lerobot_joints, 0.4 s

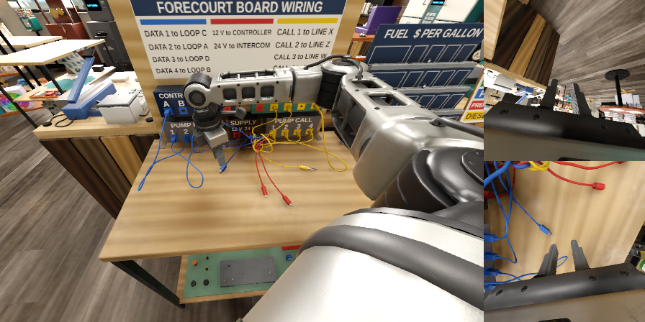R joints 89 50 -93 100 85 -93 -29, 452 -255 115, -3 -12 -99, -98 20 0, 27. L joints 69 84 -55 129 68 -74 47, 445 329 242, 65 0 -76, 0 100 0, 27. Torso joints 443. Base. Head -40 43. Camera 104 -53 472, 56 -47 -68, -64 -77 0
{"right_j1.pos": 89.0, "right_j2.pos": 49.7, "right_j3.pos": -93.3, "right_j4.pos": 99.7, "right_j5.pos": 85.4, "right_j6.pos": -92.6, "right_j7.pos": -28.5, "right_grip.pos": 24, "left_j1.pos": 68.6, "left_j2.pos": 83.6, "left_j3.pos": -55.2, "left_j4.pos": 129.2, "left_j5.pos": 68.1, "left_j6.pos": -73.5, "left_j7.pos": 46.7, "left_grip.pos": 24, "t1.pos": 443.4, "forward.pos": 0.0, "left.pos": 0.0, "turn_left.pos": 0.0, "pan.pos": -39.9, "tilt.pos": 43.0}

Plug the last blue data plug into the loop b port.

{"right_j1.pos": 87.9, "right_j2.pos": 47.0, "right_j3.pos": -96.8, "right_j4.pos": 97.7, "right_j5.pos": 77.8, "right_j6.pos": -92.0, "right_j7.pos": -43.2, "right_grip.pos": 24, "left_j1.pos": 68.6, "left_j2.pos": 83.6, "left_j3.pos": -55.2, "left_j4.pos": 129.2, "left_j5.pos": 68.1, "left_j6.pos": -73.5, "left_j7.pos": 46.7, "left_grip.pos": 24, "t1.pos": 443.4, "forward.pos": 0.1, "left.pos": 0.0, "turn_left.pos": 0.0, "pan.pos": -39.8, "tilt.pos": 43.0}
